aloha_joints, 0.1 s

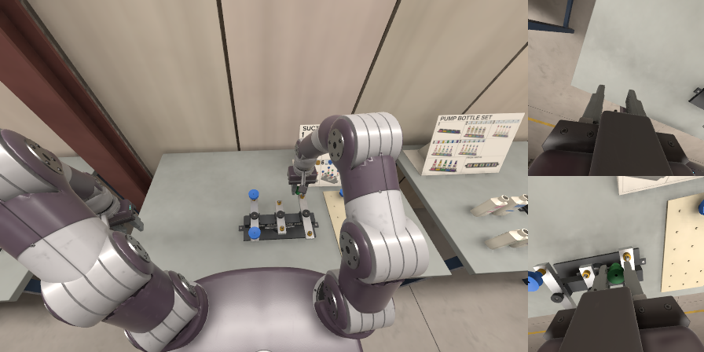R joints -5 18 27 97 -1 38 6, 441 -159 159, 0 -1 -100, -1 -100 1, 29. L joints 43 14 13 117 0 35 -26, 297 414 189, -1 0 -100, 30 -96 0, 40. Torso joints 763. Base. Camera 18 -3 784, 63 -3 -78, -5 -100 0
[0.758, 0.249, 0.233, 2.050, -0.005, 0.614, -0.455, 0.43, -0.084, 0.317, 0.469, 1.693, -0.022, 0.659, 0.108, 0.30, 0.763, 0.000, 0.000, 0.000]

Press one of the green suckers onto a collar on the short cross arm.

[0.759, 0.249, 0.233, 2.050, -0.003, 0.614, -0.456, 0.43, -0.214, 0.288, 0.475, 1.722, -0.007, 0.656, 0.225, 0.22, 0.763, 0.000, 0.000, 0.000]
